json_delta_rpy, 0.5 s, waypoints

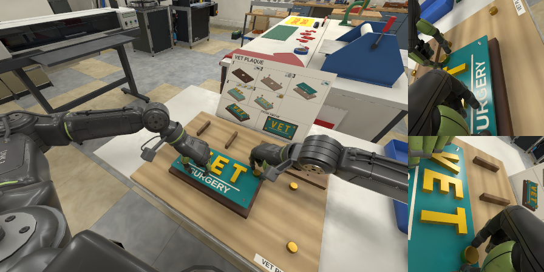R 442 -3 73, 1 0 -100, 63 77 1, 16, tips 17 25 125, 15 67 126, 7 45 75, -10 41 67, -22 40 61. L 364 175 71, 1 -1 -100, -19 98 -1, 19, tips 15 -23 124, 15 -72 125, 6 -43 74, -10 -40 66, -21 -39 59. Base. Camera 94 33 531, 65 29 -70, 40 -92 0

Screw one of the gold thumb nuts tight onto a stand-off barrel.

{"right": {"position": {"x": 0.6, "y": 0.2, "z": -0.5}, "rotation": {"roll": -0.1, "pitch": 0.1, "yaw": 0.0}, "grip": 0.01, "thumb": {"thumb_x": -14.5, "thumb_y": 11.4, "thumb_z": -0.7}, "index": {"index_x": 14.5, "index_y": -10.6, "index_z": -1.3}, "middle": {"middle_x": 0.0, "middle_y": -0.1, "middle_z": 0.0}, "ring": {"ring_x": 0.0, "ring_y": 0.0, "ring_z": 0.1}, "little": {"little_x": 0.1, "little_y": 0.0, "little_z": 0.1}}, "left": {"position": {"x": -1.8, "y": 2.1, "z": -13.7}, "rotation": {"roll": 0.6, "pitch": 0.6, "yaw": -0.1}, "grip": 0.34, "thumb": {"thumb_x": -0.2, "thumb_y": 8.4, "thumb_z": 1.1}, "index": {"index_x": -1.0, "index_y": -9.0, "index_z": 1.0}, "middle": {"middle_x": -0.1, "middle_y": 0.0, "middle_z": 0.1}, "ring": {"ring_x": -0.1, "ring_y": 0.0, "ring_z": -0.2}, "little": {"little_x": 0.3, "little_y": 0.1, "little_z": 0.1}}, "base": {"forward": 0.0, "left": 0.1, "turn_left": 0.0}}
